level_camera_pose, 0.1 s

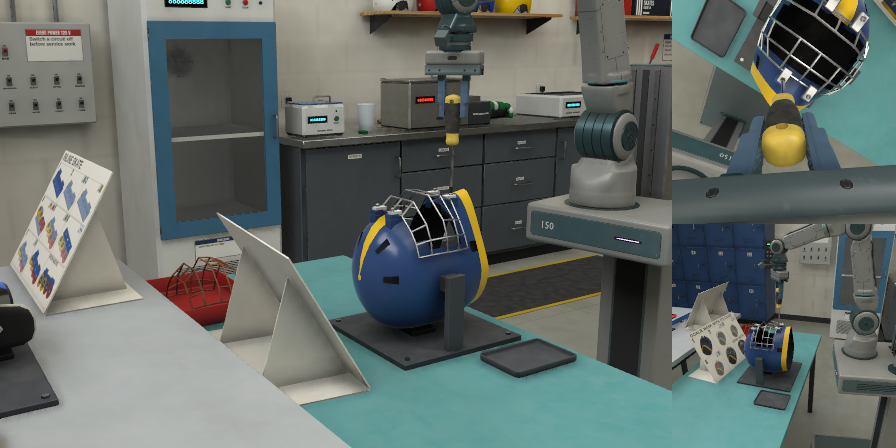R 237 117 1565, -1 100 0, -94 -1 35, 31. Base. Camera 1331, 0 22 98, 100 1 0
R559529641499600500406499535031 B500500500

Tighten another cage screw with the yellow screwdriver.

R559528641499600500408499540022
